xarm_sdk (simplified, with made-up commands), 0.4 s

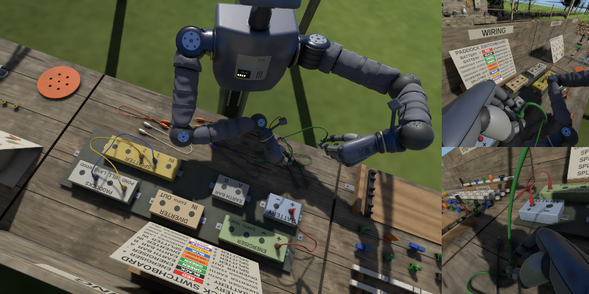R 380 199 56, 5 78 -63, 100 -8 -2, 2, tips 15 35 124, 16 58 126, 7 45 64, -10 41 57, -22 41 52. L 463 186 398, -52 -43 -74, -64 77 0, 3, tips 16 -34 124, 16 -58 126, 7 -45 63, -10 -42 56, -22 -42 51. Base. Camera 812 -189 1081, -43 8 -90, 1 100 9
right.set_servo_cartesian([380.3, 199.3, 56.3, -178.3, -51.0, 83.9])
right.set_gripper_position(15)
right.move_thumb(14.6, 34.5, 124.2)
right.move_index(15.7, 58.0, 125.5)
right.move_middle(6.6, 44.6, 63.8)
right.move_ring(-9.8, 41.2, 57.0)
right.move_little(-21.5, 41.1, 51.7)
left.set_servo_cartesian([462.6, 185.7, 398.4, 179.8, -42.4, -139.9])
left.set_gripper_position(26)
left.move_thumb(16.2, -33.7, 124.2)
left.move_index(16.5, -58.4, 125.7)
left.move_middle(6.7, -44.8, 63.1)
left.move_ring(-10.0, -42.5, 56.1)
left.move_little(-21.8, -41.7, 51.0)
base.move(0.0, 0.0, 0.0)

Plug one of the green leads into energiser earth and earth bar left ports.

right.set_servo_cartesian([388.7, 184.0, 89.4, -178.5, -50.3, 81.2])
right.set_gripper_position(0)
right.move_thumb(17.5, 57.3, 115.4)
right.move_index(20.3, 36.0, 115.7)
right.move_middle(6.6, 44.9, 62.6)
right.move_ring(-10.4, 41.7, 56.7)
right.move_little(-21.3, 41.4, 50.8)
left.set_servo_cartesian([481.0, 172.2, 391.0, 179.9, -42.4, -137.3])
left.set_gripper_position(0)
left.move_thumb(18.1, -45.2, 120.5)
left.move_index(18.0, -46.9, 121.6)
left.move_middle(6.6, -44.9, 63.1)
left.move_ring(-10.4, -42.0, 56.6)
left.move_little(-21.5, -41.7, 51.0)
base.move(-0.1, 0.0, 0.0)
